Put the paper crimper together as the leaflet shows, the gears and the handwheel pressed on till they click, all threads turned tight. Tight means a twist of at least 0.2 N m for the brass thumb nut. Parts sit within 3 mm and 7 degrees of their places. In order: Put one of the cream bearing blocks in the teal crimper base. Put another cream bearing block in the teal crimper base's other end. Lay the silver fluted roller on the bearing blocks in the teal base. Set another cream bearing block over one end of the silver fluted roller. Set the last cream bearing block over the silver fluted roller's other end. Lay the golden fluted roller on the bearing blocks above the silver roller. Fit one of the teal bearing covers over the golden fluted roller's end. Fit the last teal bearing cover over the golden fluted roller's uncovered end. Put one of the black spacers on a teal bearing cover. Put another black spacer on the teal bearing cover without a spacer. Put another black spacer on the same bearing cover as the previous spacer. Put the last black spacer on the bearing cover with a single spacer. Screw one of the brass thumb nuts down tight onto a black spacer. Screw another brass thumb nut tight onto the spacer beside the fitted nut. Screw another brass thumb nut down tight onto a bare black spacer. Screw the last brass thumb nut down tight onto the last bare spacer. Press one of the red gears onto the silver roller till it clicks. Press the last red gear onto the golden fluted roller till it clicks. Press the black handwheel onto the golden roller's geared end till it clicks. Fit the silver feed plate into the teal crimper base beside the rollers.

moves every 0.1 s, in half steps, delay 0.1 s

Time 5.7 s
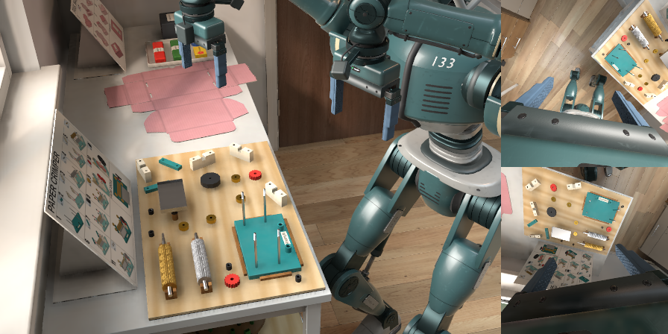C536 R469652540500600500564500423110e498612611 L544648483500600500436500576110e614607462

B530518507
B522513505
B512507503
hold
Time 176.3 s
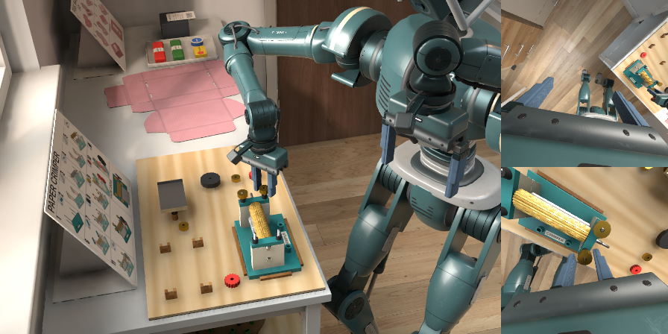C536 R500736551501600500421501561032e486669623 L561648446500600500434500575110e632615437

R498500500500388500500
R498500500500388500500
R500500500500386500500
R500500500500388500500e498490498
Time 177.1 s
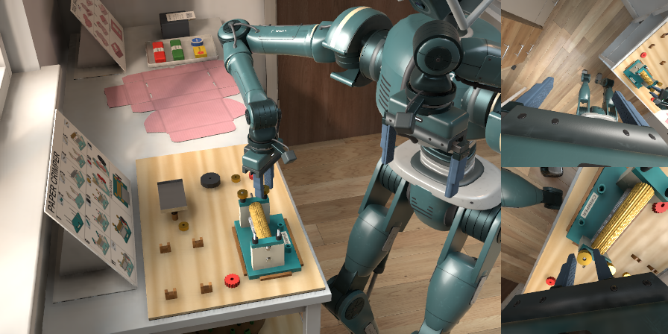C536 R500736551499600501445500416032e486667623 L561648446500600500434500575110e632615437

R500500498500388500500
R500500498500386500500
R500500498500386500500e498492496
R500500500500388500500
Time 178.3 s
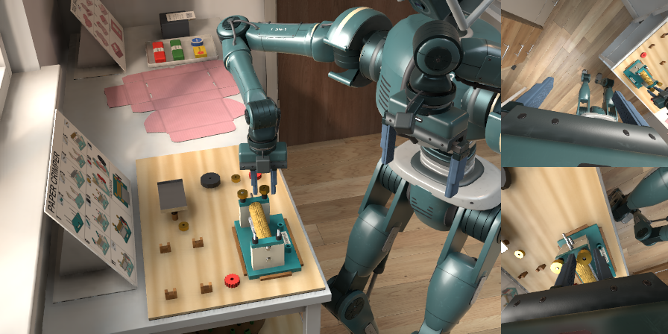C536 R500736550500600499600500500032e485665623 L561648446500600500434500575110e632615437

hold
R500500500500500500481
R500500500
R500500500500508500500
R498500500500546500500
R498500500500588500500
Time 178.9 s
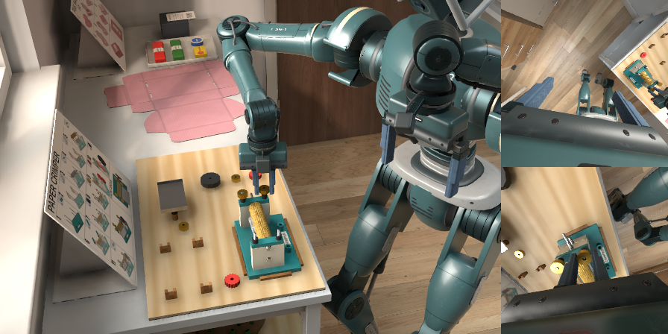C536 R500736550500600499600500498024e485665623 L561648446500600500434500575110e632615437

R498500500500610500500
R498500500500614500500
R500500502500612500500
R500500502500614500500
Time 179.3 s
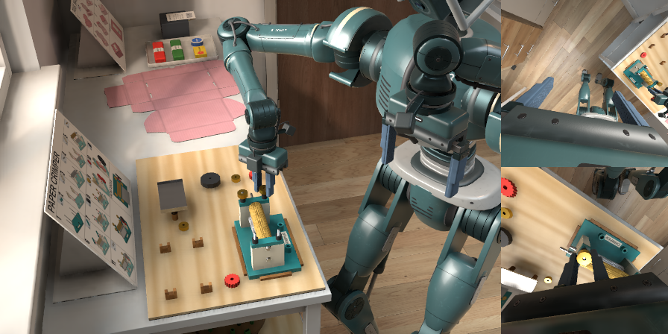C536 R500736550500600499574500433024e485666623 L561648446500600500434500575110e632615437

R500500502502614500500e498500498
R500500502500614500500
R500500500500614500500
R500500500500614500500
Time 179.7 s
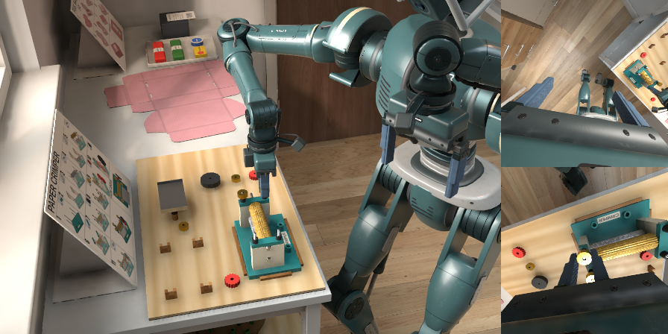C536 R500736551499600500502500400024e485667623 L561648446500600500434500575110e632615437

R502500500500612500500
R502500500500612500500
R502500500500614500500e498496500
R502500500500612500500
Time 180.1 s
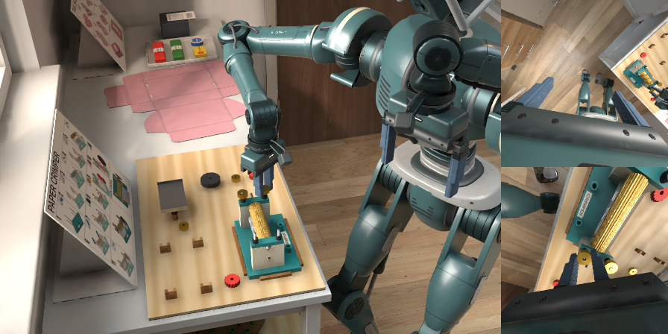C536 R500736551499600501427500432024e486668623 L561648446500600500434500575110e632615437

R502500500500614500500
R502500500498614500500
R502500498498612500500
R502500498500614500500
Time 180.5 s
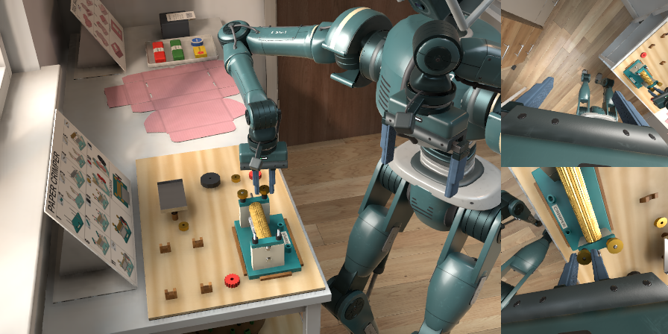C536 R500736551500600501400500507024e486668623 L561648446500600500434500575110e632615437

R502500498500612498500
R502500498500614500500
R502500498500614500500e500500500
R502500498498614500500
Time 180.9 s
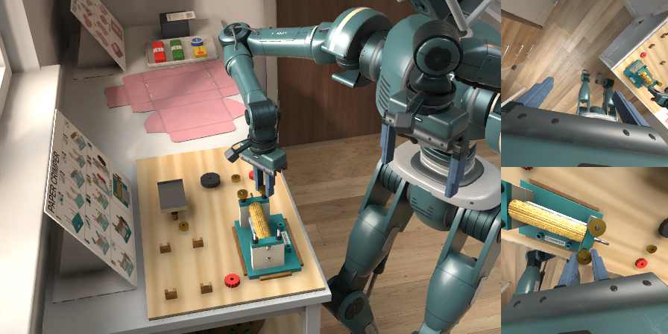C536 R500736551501600501437500578024e486670623 L561648446500600500434500575110e632615437

R500500498500612500500
R500500498500614500500
R500500498500612500500
R500500498500612500500
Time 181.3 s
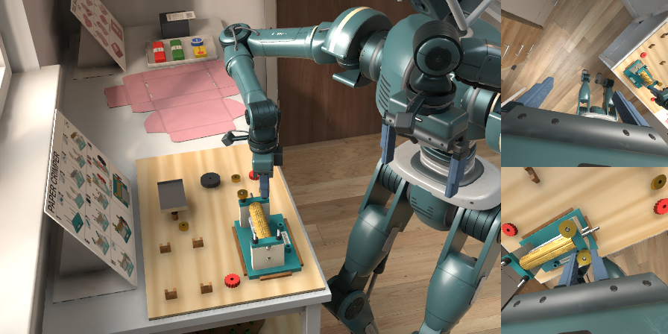C536 R500736551501600500515500599024e486671624 L561648446500600500434500575110e632615437

R500500498500614500500e500500500
R500500498500606500500
R500500500500568500500
R500500500500526500500
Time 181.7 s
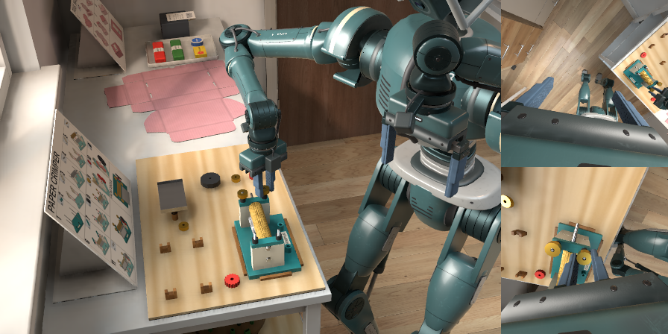C536 R500736550500600500582500558024e487671624 L561648446500600500434500575110e632615437

hold
hold
R500500500500500500510
R500500500500500500508
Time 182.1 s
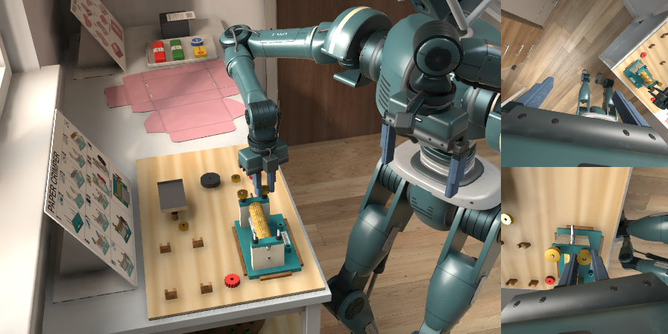C536 R500736550500600500588500548024e487671624 L561648446500600500434500575110e632615437

hold
hold
R500500500500492500500
R500500500500454500500
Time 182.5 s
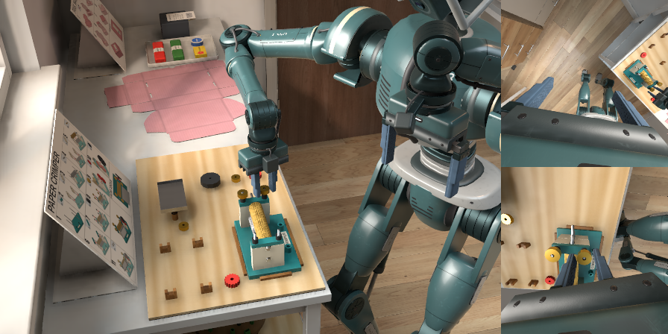C536 R500736550500600500588500548032e487671624 L561648446500600500434500575110e632615437

R500500500500414500500
R500500500500392500500
R500500502500388500500
R500500502500386500500e498492498
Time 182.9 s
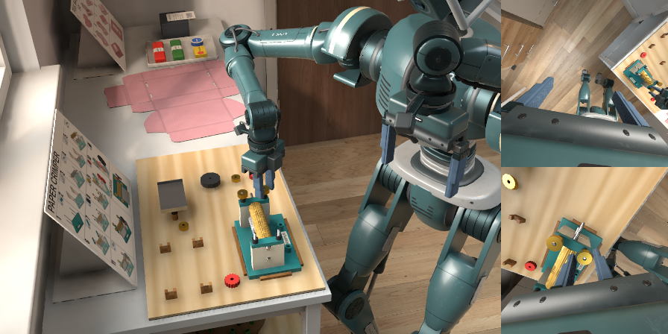C536 R500736550501600500553500585032e487671624 L561648446500600500434500575110e632615437

R500500502498388500500
R500498500498386500500
R500500500500386500500
R500500502500386500500
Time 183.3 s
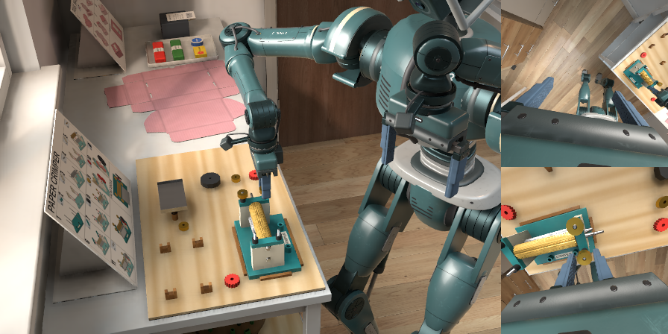C536 R500736551501600500473500596032e486670624 L561648446500600500434500575110e632615437

R500500502500388500500e498492500
R500500500500388500500
R498500500500386502500
R498500500500388500500
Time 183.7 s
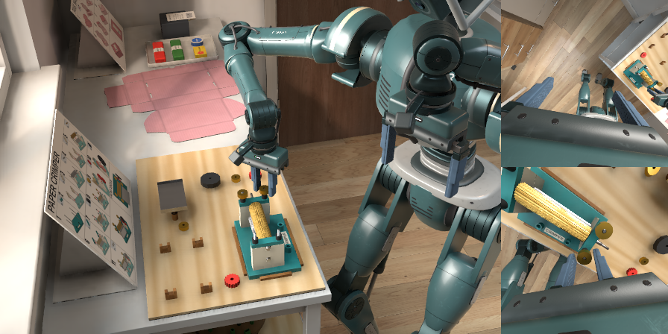C536 R500736551501600501411500546032e486669623 L561648446500600500434500575110e632615437

R498500500500388500500
R500500500500388500500e498492496
R500500500500388500500
R500500500500388500500
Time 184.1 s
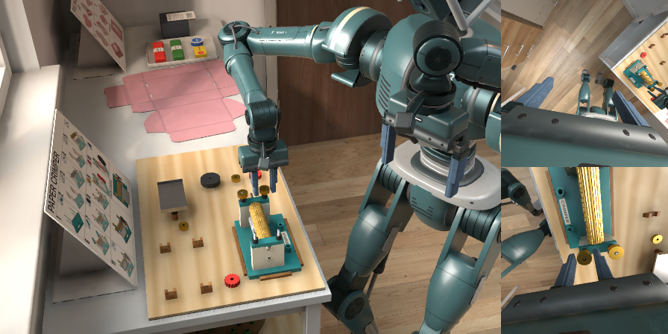C536 R500736551500600501406500466032e486668623 L561648446500600500434500575110e632615437

R498500500500386500500
R498500498500386500500
R500500498500388500500
R500500498500388500500e498492498
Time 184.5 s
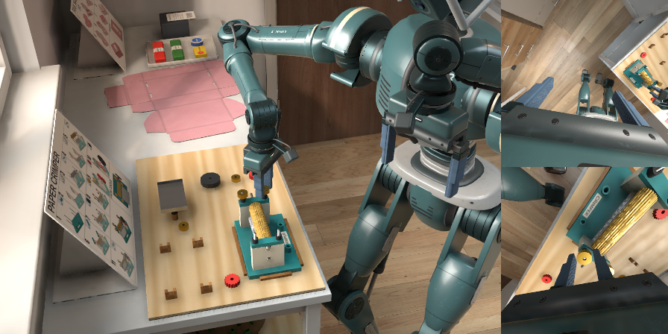C536 R500736551499600501461500408032e486668623 L561648446500600500434500575110e632615437

R500500500500386500500
R500500500500386500500
R500500500500388500500
R500498498500386500500
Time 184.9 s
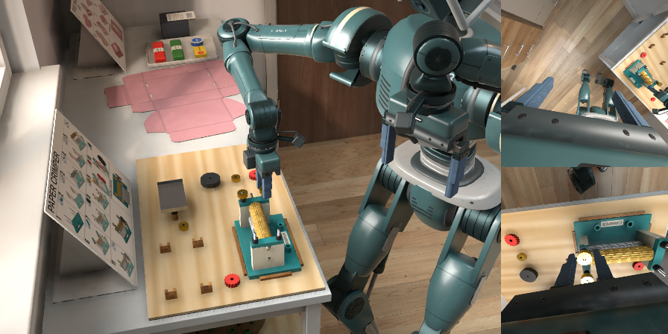C536 R500736551499600500541500409032e485666623 L561648446500600500434500575110e632615437

R502500498500386500500e497492494
R502500498500388500500
R500500500500394500500
R500500502500434500500
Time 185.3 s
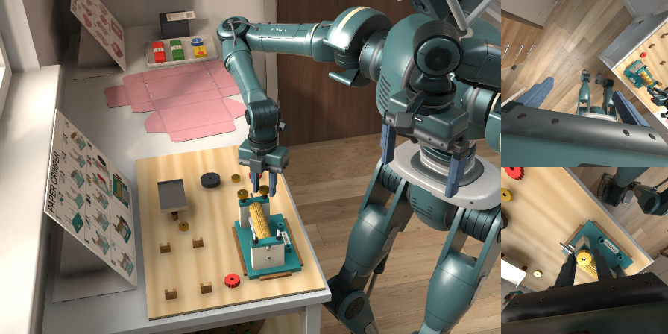C536 R500736550500600499595500468032e485665623 L561648446500600500434500575110e632615437

R500500500500474500500
hold
R500500500
R500500500500500500481
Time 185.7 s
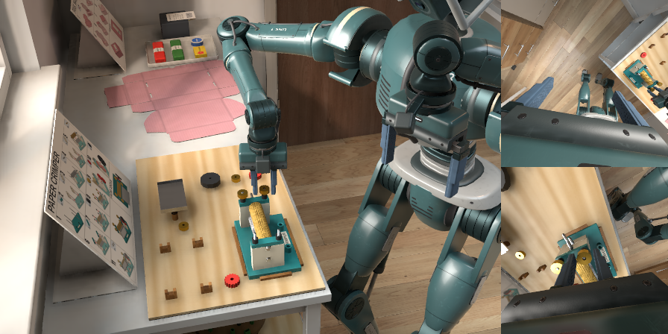C536 R500736550500600499600500498032e485665623 L561648446500600500434500575110e632615437

hold
hold
hold
R500500502500508500500
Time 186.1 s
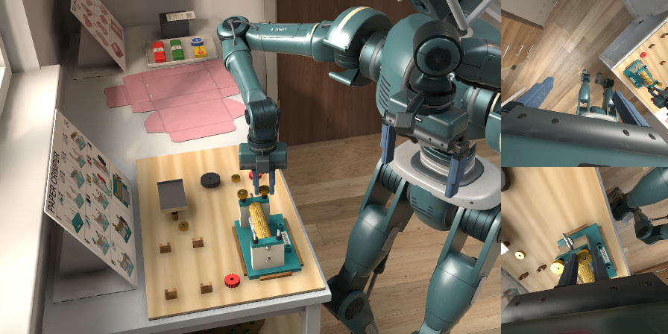C536 R500736550500600499600500498024e485665623 L561648446500600500434500575110e632615437

R500500502500546500500
R500500502500588500500
R500500502500608500500
R500502502500612500500
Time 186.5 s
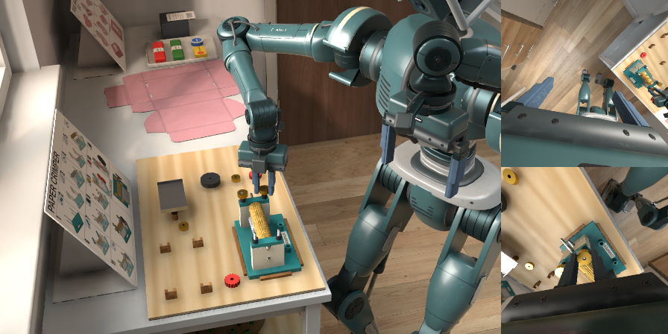C536 R500736550500600499594500467024e485666623 L561648446500600500434500575110e632615437

R500502502500612500500e500500498
R500502502500614500500
R500502502500614498500
R500502502500612498500
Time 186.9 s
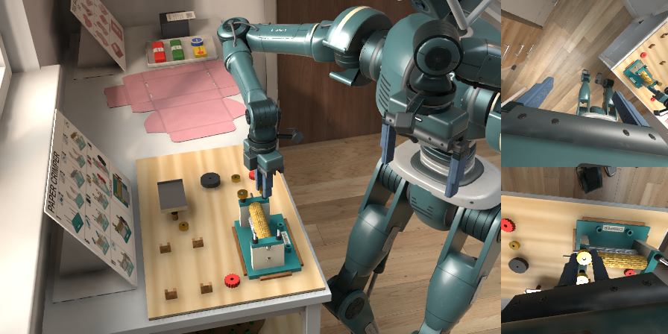C536 R500736550499600500540500408024e485666623 L561648446500600500434500575110e632614437

R502502502500614500500
R502502502500614500500
R502502500500614500500e498500498
R502502500500612498500
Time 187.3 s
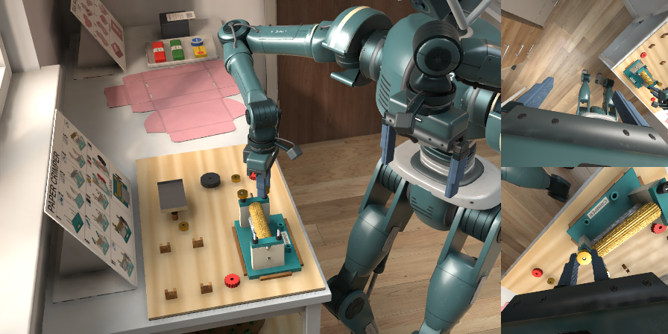C536 R500736551499600501460500408024e486668623 L561648446500600500434500575110e632615437

R502502500500612498500
R502502500500614500500
R502502500500614500500
R502502500500612500500
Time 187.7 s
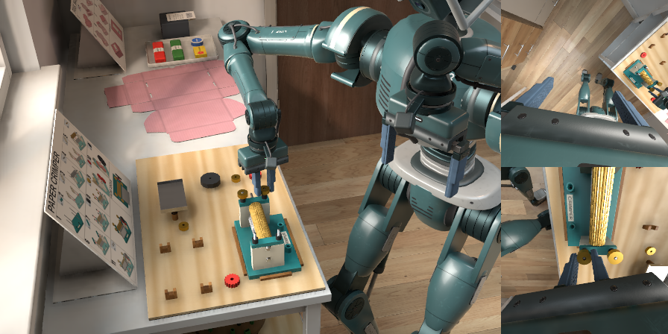C536 R500736551500600501405500467024e486668623 L561648446500600500434500575110e632615437

R502502498500614500500e498498500
R502502498500614500500
R502502498500612500500
R502502498500612500500
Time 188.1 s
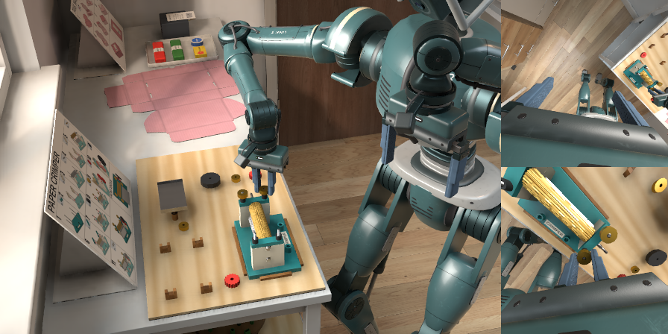C536 R500736551500600501412500547024e486669623 L561648446500600500434500575110e632615437

R502502498500612500500
R502502498500614500500
R500502498500614500500
R500502498500614500500
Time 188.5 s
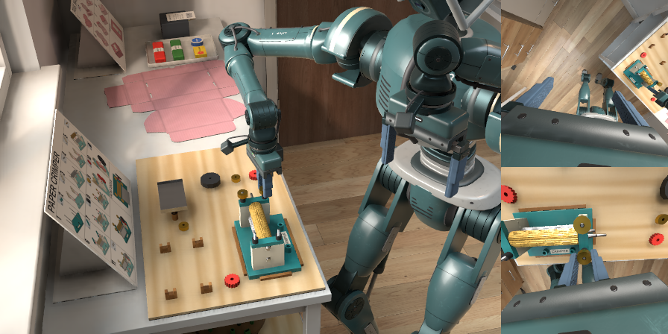C536 R500736551501600501474500597024e486670624 L561648446500600500434500575110e632615437

R500502498500612500500e500500500
R500500498500614500500
R500500498500612500500
R500500498500606500500
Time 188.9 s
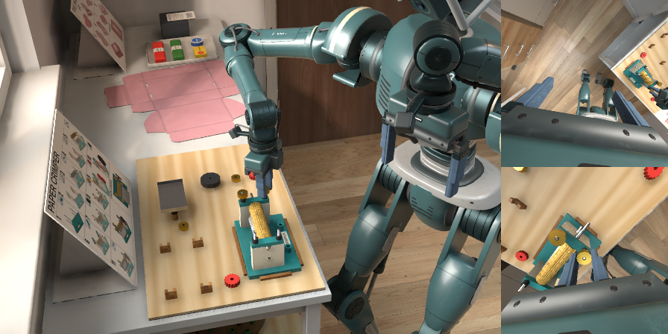C536 R500736550501600500553500585024e486671624 L561648446500600500434500575110e632615437

R500500500500568500500
R500500500500526500500
hold
hold
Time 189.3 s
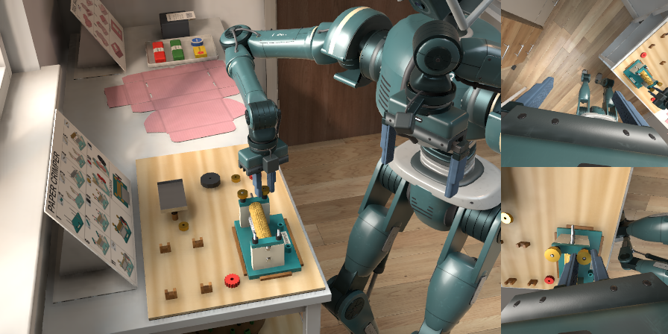C536 R500736550500600500587500549024e487672624 L561648446500600500434500575110e632615437

R500500500500500500510
R500500500500500500508
hold
hold
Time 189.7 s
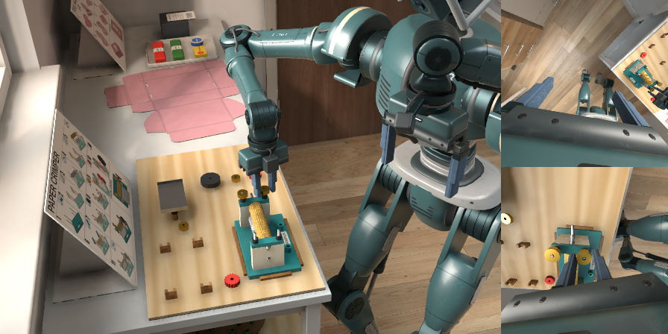C536 R500736550501600500588500548034e487672624 L561648446500600500434500575110e632615437

R500500500500492500500
R500500500500454500500
R500500500500414500500
R500500502500392500500e498490498
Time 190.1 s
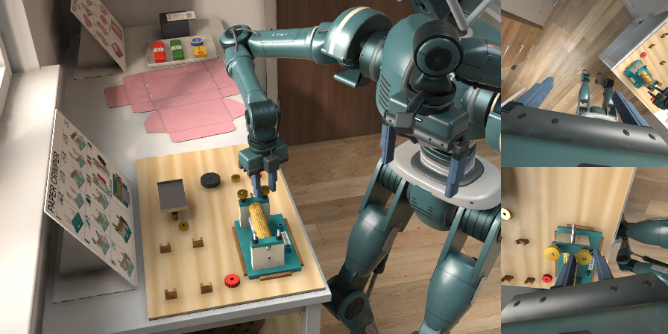C536 R500736550501600500581500559032e487672624 L561648446500600500434500575110e632615437

R502502502500386500500
R500500500500386500500
R500500500500388500500
R500500502498388500500
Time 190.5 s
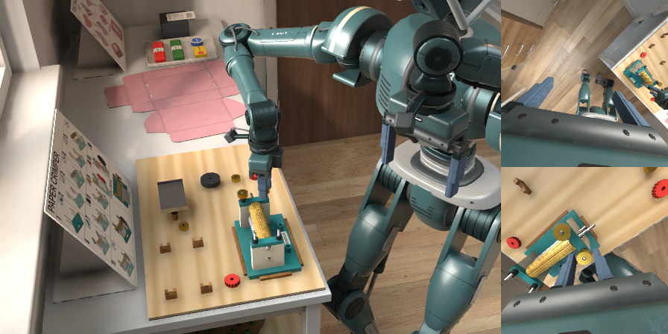C536 R500736551501600500513499599032e486670623 L561648446500600500434500575110e632615437

R500500502498386500500
R500500502500386500500
R500500500500388500500e496490498
R498500500500386500500
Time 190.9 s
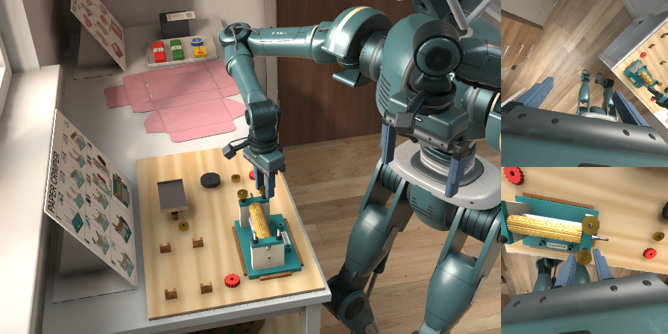C536 R500736551501600501436500577032e486670624 L561648446500600500434500575110e632615437

R498500500500388502500
R498500500500388500500
R500500500500386500500
R498500500500388500500
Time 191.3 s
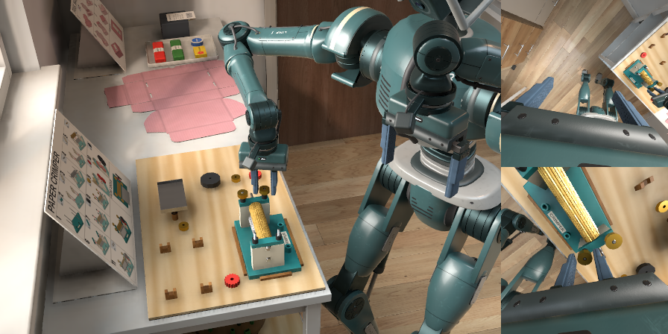C536 R500736551500600501401500516032e486669623 L561648446500600500434500575110e632615437

R498500500500388500500
R498500500500388500500e498490498
R500500500500386500500
R500500498500386500500
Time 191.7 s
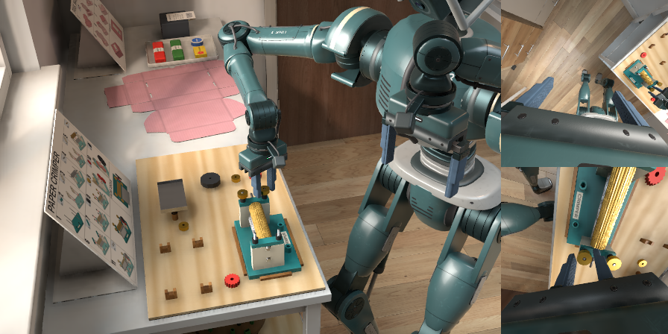C536 R500736551500600501428500431032e486668623 L561648446500600500434500575110e632615437

R500500498500388500500
R500500498500388500500
R500500500500388500500
R500500500500386500500
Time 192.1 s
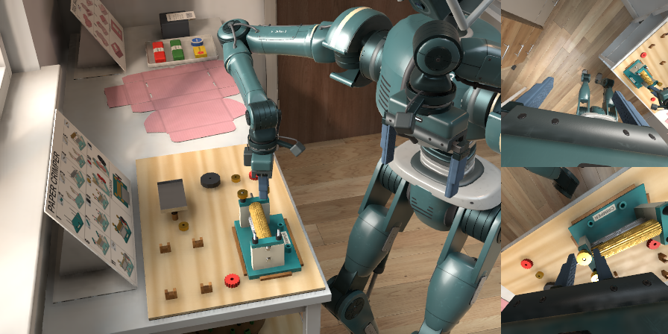C536 R500736551499600500501500400032e485667623 L561648446500600500434500575110e632615437

R500500500500386500500e498488500
R502500500500388500500
R500498498500388500500
R502500500500388500500
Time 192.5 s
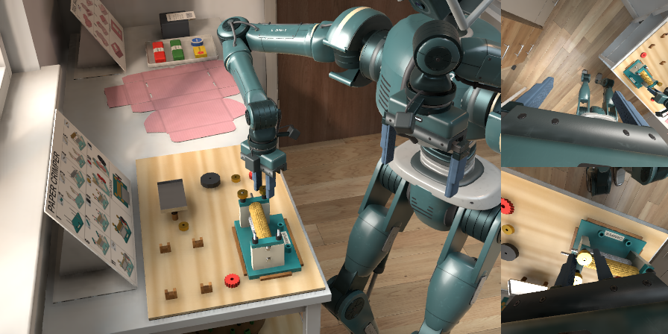C536 R500736550499600499575500434032e485666623 L561648446500600500434500575110e632615437

R500500500500394500500
R500500500500434500500
R500500500500474500500
hold
